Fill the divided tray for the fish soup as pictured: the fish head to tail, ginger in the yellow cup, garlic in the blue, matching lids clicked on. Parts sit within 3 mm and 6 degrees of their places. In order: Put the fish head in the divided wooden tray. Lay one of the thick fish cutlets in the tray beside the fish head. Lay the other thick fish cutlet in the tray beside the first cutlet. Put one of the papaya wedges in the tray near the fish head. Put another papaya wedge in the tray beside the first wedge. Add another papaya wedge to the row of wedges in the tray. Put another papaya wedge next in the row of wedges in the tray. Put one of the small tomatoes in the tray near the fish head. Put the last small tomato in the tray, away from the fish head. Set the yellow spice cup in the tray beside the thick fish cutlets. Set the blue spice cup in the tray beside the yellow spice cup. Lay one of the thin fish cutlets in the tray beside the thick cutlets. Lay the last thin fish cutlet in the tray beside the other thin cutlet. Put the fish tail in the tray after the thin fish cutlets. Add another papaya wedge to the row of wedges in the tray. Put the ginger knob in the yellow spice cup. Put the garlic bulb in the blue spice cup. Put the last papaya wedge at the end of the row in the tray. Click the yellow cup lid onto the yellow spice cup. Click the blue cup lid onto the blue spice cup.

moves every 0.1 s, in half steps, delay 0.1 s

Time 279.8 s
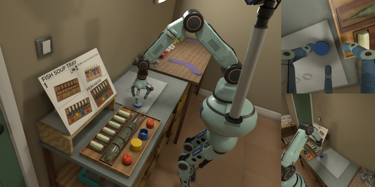C534 R518700529499600500404499473069t500458647i537522647m464521647e574570524

R501546532
R499534510500502500500
R501516498
R501506498
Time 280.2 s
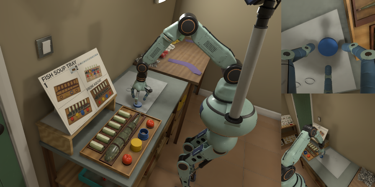C534 R518708535499600500403499474069t500458647i537522647m464521647e570576529

hold
hold
R500510500
R500522500
R498530499
